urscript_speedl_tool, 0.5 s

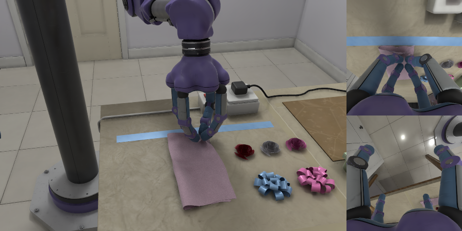R -366 287 297, 0 100 0, 84 0 55, 195, tips 0 -110 179, 109 0 179, 0 109 179, -109 0 179. L 61 439 547, 6 96 -26, 58 17 79, 13, tips 0 16 179, 17 0 179, 0 -16 179, -15 0 178. Camera 1217, 0 58 81, 100 0 0

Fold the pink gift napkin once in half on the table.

speedl(in_tool([0.000, 0.000, 0.000, 0.00, 0.00, 0.00]), a=5) # right
rq_move(0) # right
set_thumb([0.000, 0.000, 0.000]) # right
set_index([0.000, 0.000, 0.000]) # right
set_middle([0.000, 0.000, 0.000]) # right
set_ring([0.000, 0.000, 0.000]) # right
speedl(in_tool([0.015, 0.004, 0.019, -0.27, 0.32, 0.02]), a=5) # left
rq_move(238) # left
set_thumb([0.000, 0.000, 0.000]) # left
set_index([0.000, 0.000, 0.000]) # left
set_middle([0.000, 0.000, 0.000]) # left
set_ring([0.000, 0.000, 0.000]) # left
